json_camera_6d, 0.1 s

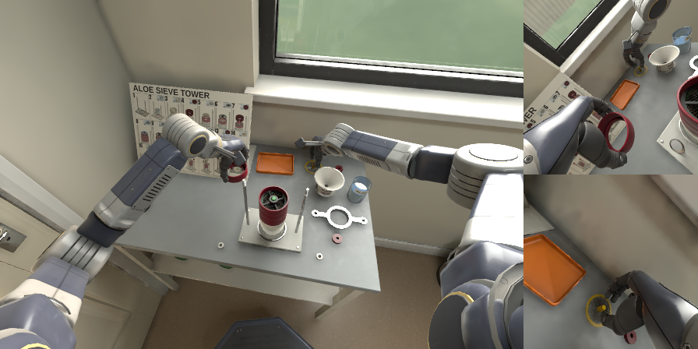R 197 -53 854, 0 62 79, 0 -79 62, 24, tips 15 27 124, 24 66 125, 7 66 125, -10 40 66, -22 39 59. L -79 -19 669, -1 62 79, -49 69 -54, 70, tips 15 -3 125, 24 -88 125, 6 -88 125, -10 -41 58, -21 -40 52. Base. Head -5 52. Camera 683, 0 -62 -79
{"right": {"position": [0.197, -0.053, 0.854], "rotation": [-1.000, 0.006, 0.001, -0.004, -0.786, 0.619], "gripper": 0.024, "thumb": [0.015, 0.027, 0.124], "index": [0.024, 0.066, 0.125], "middle": [0.007, 0.066, 0.125], "ring": [-0.010, 0.040, 0.066], "little": [-0.022, 0.039, 0.059]}, "left": {"position": [-0.079, -0.019, 0.669], "rotation": [0.872, 0.389, -0.297, -0.490, 0.686, -0.538], "gripper": 0.070, "thumb": [0.015, -0.003, 0.125], "index": [0.024, -0.088, 0.125], "middle": [0.006, -0.088, 0.125], "ring": [-0.010, -0.041, 0.058], "little": [-0.021, -0.040, 0.052]}, "base": [0.000, 0.000, 0.000], "head": [-0.089, 0.900]}

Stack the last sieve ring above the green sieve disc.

{"right": {"position": [0.197, -0.053, 0.854], "rotation": [-1.000, 0.006, 0.002, -0.004, -0.786, 0.619], "gripper": 0.024, "thumb": [0.015, 0.027, 0.124], "index": [0.024, 0.067, 0.125], "middle": [0.007, 0.067, 0.125], "ring": [-0.010, 0.040, 0.066], "little": [-0.021, 0.039, 0.059]}, "left": {"position": [-0.050, -0.035, 0.630], "rotation": [0.909, 0.330, -0.254, -0.417, 0.712, -0.566], "gripper": 0.055, "thumb": [0.015, -0.015, 0.125], "index": [0.023, -0.081, 0.125], "middle": [0.006, -0.083, 0.125], "ring": [-0.010, -0.041, 0.057], "little": [-0.021, -0.041, 0.052]}, "base": [0.000, 0.000, 0.000], "head": [-0.089, 0.900]}
